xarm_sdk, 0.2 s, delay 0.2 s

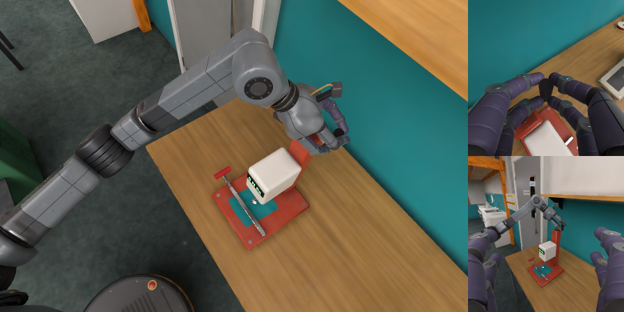R 417 -299 1451, 63 78 -7, 78 -62 4, 151, tips 22 -87 176, 22 87 176, -22 87 176, -22 -87 176. L 856 43 1305, 58 -46 -67, -62 -78 0, 6, tips 22 13 176, 22 -12 176, -22 -13 176, -22 12 176. Camera 473 -88 1845, 27 36 -89, 83 -56 3
right.set_servo_cartesian([416.9, -299.1, 1451.0, 147.5, -85.3, 83.7])
right.set_gripper_position(850)
right.move_thumb(22.1, -87.4, 176.0)
right.move_index(22.1, 87.2, 176.1)
right.move_middle(-22.1, 87.2, 176.1)
right.move_ring(-22.1, -87.2, 176.1)
left.set_servo_cartesian([856.0, 43.4, 1305.5, 180.0, -47.8, -38.5])
left.set_gripper_position(32)
left.move_thumb(22.1, 12.9, 176.4)
left.move_index(22.1, -12.0, 176.4)
left.move_middle(-22.1, -12.6, 176.5)
left.move_ring(-22.1, 12.3, 176.4)

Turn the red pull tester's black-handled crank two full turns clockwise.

right.set_servo_cartesian([416.9, -298.7, 1451.1, 147.6, -85.3, 83.7])
left.set_servo_cartesian([848.5, 44.3, 1305.1, 179.9, -47.8, -38.4])
left.set_gripper_position(9)
left.move_thumb(22.2, 13.1, 176.2)
left.move_index(22.1, -10.6, 176.4)
left.move_middle(-22.1, -11.8, 176.4)
left.move_ring(-22.1, 11.8, 176.8)
